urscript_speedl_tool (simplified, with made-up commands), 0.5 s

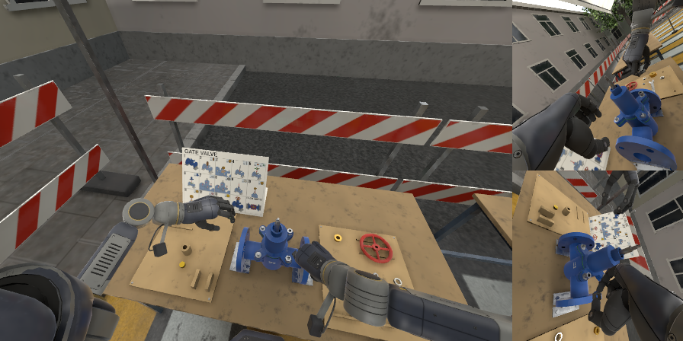R 153 601 207, 22 95 20, -66 0 75, 5, tips 18 32 107, 19 60 108, 7 45 63, -10 43 56, -22 42 51. L -101 547 320, 43 89 15, -84 45 -30, 40, tips 15 -19 124, 21 -74 125, 4 -74 125, -12 -75 122, -28 -77 109. Base. Camera 1565, 0 70 71, 100 0 0

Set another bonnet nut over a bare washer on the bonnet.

right: speedl(in_tool([0.137, 0.178, -0.011, -0.23, 0.00, -0.75]), a=5)
right: rq_move(255)
right: set_thumb([-0.001, -0.008, 0.003])
right: set_index([-0.002, 0.008, 0.005])
right: set_middle([0.000, 0.000, -0.002])
right: set_ring([0.000, 0.000, 0.000])
right: set_little([0.000, 0.000, 0.000])
left: speedl(in_tool([-0.001, 0.000, 0.001, 0.00, 0.00, 0.00]), a=5)
left: rq_move(149)
left: set_thumb([0.000, 0.000, 0.000])
left: set_index([0.000, 0.000, 0.000])
left: set_middle([0.000, 0.000, 0.000])
left: set_ring([0.000, 0.000, 0.000])
left: set_little([0.000, 0.000, 0.000])
set_base([0.000, 0.000, 0.000])
